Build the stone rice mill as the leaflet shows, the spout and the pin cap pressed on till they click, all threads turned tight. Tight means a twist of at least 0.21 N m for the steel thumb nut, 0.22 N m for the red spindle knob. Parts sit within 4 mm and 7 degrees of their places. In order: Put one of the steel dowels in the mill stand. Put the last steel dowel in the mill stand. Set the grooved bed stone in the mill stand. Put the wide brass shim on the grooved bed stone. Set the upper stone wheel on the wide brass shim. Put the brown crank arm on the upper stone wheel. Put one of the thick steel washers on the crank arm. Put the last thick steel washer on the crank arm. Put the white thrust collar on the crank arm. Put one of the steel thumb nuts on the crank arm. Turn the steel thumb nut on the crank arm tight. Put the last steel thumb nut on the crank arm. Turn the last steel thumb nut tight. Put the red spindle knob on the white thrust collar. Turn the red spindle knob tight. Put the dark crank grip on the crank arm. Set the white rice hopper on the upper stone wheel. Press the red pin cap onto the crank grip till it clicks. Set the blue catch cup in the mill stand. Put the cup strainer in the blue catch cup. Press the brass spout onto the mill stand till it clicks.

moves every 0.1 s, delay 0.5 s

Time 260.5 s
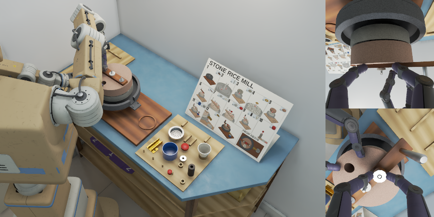C550 R432752528501600499513500599024t500479646i500520646e436672473 L426757510577546545449500586049t500533646i500467646e323696473

R500499497499445500500t500499500i500501500e498502500
R500499497499446500500i500502501e498502500
R500499497499445500500t500499500e498503501 Li500499500
R500498497499445500500e497504501
R499498498499446500500e496503501
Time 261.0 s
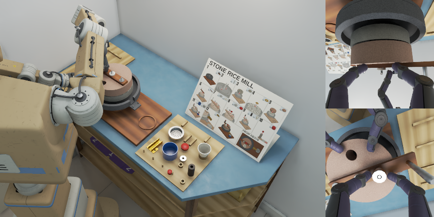C550 R432752528502600500431502572031t500476646i500523646e439667473 L426757510577546545449500586049t500533646i500467647e323696473

R499499497499445500500e496503499 Lt500502500
R500499497499445500500e497502499
R500499497499445500500e498503501
R500498497499446500500e497504501
R499498497499446500500e497504501
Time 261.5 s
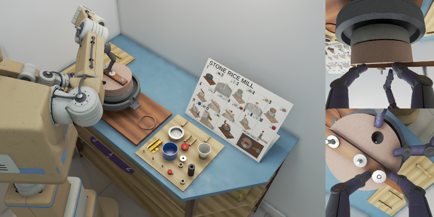C550 R432752528502600500402502483034t500474646i500525647e439667473 L426757510577546545449500586049t500533646i500467647e323696473

R499499497499445500500e498502501
R500499498499446500500e497503501 Li500498500
R500498498499446500500e497504501 Lt500502500
R499498497499446501500e498503500
R499498497499445501500e498503500
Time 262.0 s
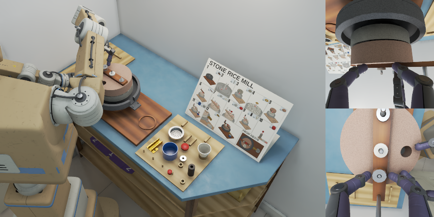C550 R432752528502600500452500412034t500474646i500525647e439667473 L426757510577546545449500586049t500533646i500468647e323696473

R500498497499445500500e497503501
R500499497499446500500e496504500
R499498497500445500500e499503500 Lt500501500
R498499497500446500500t500499500e498504500
R500499497499446500500
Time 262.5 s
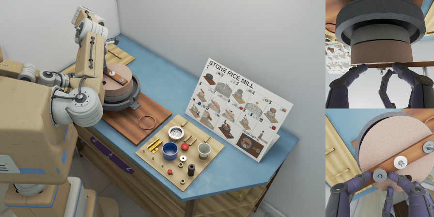C550 R432752528501600499556499417034t500474646i500525647e440667473 L426757510577546545449500586050t500534646i500467646e323696473

R500499498499446500500t500505500i500495500
R500498497499446500500t500505500
R500498497499458500500t500505500i500495500 Lt500499500i500500501
R500498498500479500500t500505500i500499500
Rt500503499i500494498
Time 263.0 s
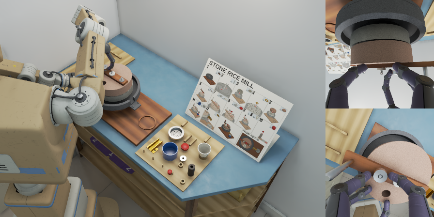C550 R432752528502600500600498501034t500474646i500525647e440666473 L426757510577546545449500586052t500535646i500466646e323696473

Rt500512495i500481492
Rt500520491i500469485
R500498497500500500500t500522490i500466483
R499498497500503500500t500522490 Li500501500
R499498498500518500500
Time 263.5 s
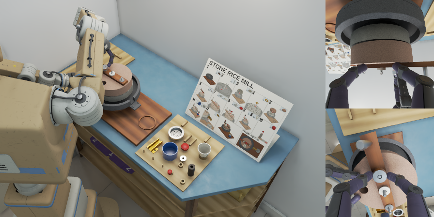C550 R432752528502600500582499557025t500480646i500521647e441664472 L426757510577546545449500586051t500534646i500466647e323696473

R499498498501535500500
R499498497501543500500 Lt500499500
R499498497501545500500e491516501 Li500501499
R499498497501545500500
R499498497501544499500
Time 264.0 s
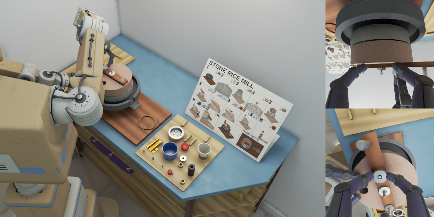C550 R432752528502600499588499548021t500481645i500519646e440664472 L426757510577546545449500586051t500534646i500466647e323696473

R499498497501544499500
R499498497501545500500e490511500 Li500501500
R499498496501545500500e496505500
R499497496501545500500e499501500
R499497497501544499500e498499500 Lt500498500
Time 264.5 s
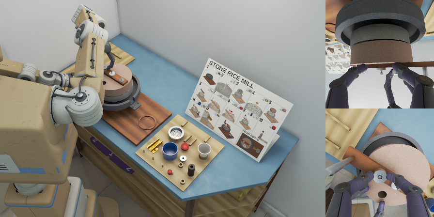C550 R433752528502600500596498470021t500481645i500519646e438670473 L426757510577546545449500586051t500534646i500467646e323696473

R498498497501544500500e498501500
R498498496501545500500e498502500
R498497496501543500500e498502500 Li500501501
R499498497500489500500e498502500 L499498499
L499498499500500500500
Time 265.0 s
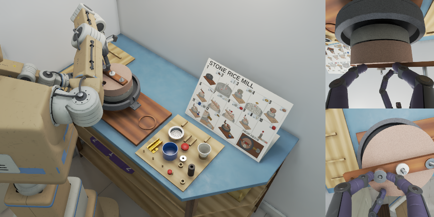C550 R433752528502600499537499407021t500481645i500519646e436672473 L426757510576546545449500586050t500534646i500467646e323696473

L499499499
Lt500501500
hold
R500499497500500500500t500525488i500462480
R500499497501505500500t500526487i500461478
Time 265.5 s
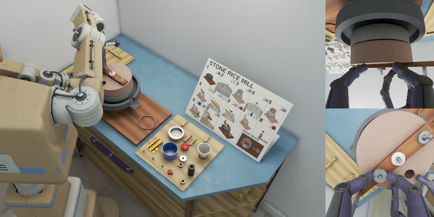C550 R433752528501600499521499402021t500482645i500519646e436672473 L426757510577546545449500586049t500533646i500467647e323696473

R500498497501510500500e500502500 L498500499i500500499
R500498496500513500500e500500500
R499498496500513500500e499500500 L499500499
R499498496501513499500e500500500
R499498496501512500500e500501500
R499498496500507500500e500499499
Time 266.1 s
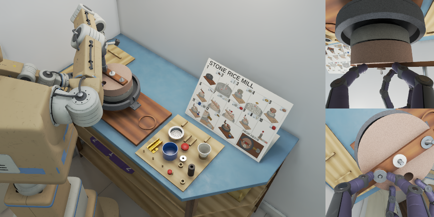C550 R433752528501600500513500401021t500482645i500519646e436673473 L426757510577546545449500586049t500533646i500467647e323696473

R499499496500503500500e499501500
Li500499501
R499498496
hold
Lt500499500
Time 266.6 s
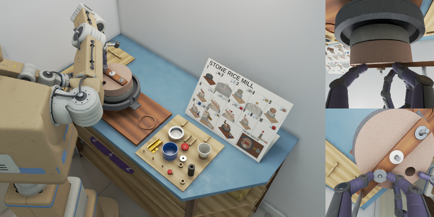C550 R433752528501600500494500400021t500481645i500519646e436672473 L426757510577546545449500586050t500534646i500468646e323696473

R499499496500502500500 Li500498501
R499498496500507500500
R499498496500511500500
R499499496501513500500e499503500
R499498496501512500500e502499500 Lt500499500i500497500
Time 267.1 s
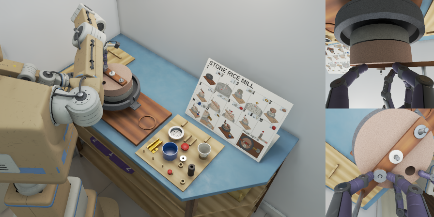C550 R433752528502600500493500400021t500481645i500519646e436672473 L426757510577546545449500586050t500534646i500468647e323696473

R499498496500508500500e501498500
Re498501500
hold
hold
Rt500518492i500473488
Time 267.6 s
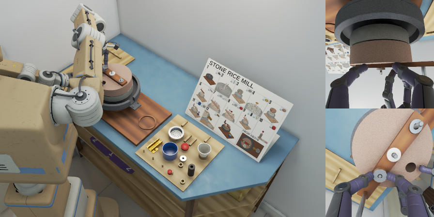C550 R433752528502600500478500402021t500481645i500519646e436672473 L426757510577546545449500586049t500534646i500468647e323696473

Rt500504498i500493498
Rt500499500i500501500
Rt500497500i500503500
Rt500497500i500504500 Lt500499499i500497500
Lt500499499
hold
Rt500498500 Li500498501
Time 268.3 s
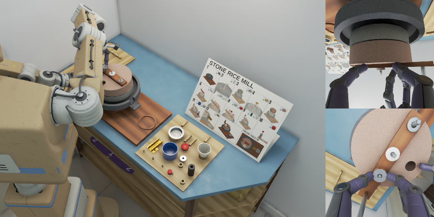C550 R433752528501600499476500403025t500479645i500520646e436672473 L426757510577546545449500586050t500534646i500467647e323696473

R500495496t500496500i500504500 L499497498
R501485496 L499489498
R507476495500502500500 L498483498500500501500i500499500
R524475493500505500500t500498500e521480499 L493483498499501505500t500501501i500501500
R541482489500508500500 L487487497497501509500
R551492484500509500500 L480490497496502512500i500502500
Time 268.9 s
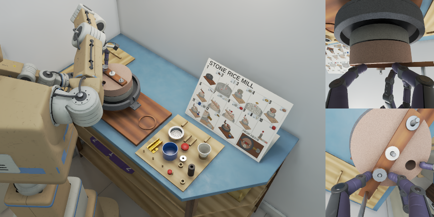C550 R433752528502600499475500403034t500474645i500525646e436671473 L426757510576546545449500586050t500533645i500466647e323696473

R552501480499508499500 L475492496496502514500
R549507476499508499500 L470493496495503515500
R548510472499508499500 L465493495495503515500e490470504
R545513469500508500500 L464493495495503514500
R542515466500508500500 L464494495495503514500
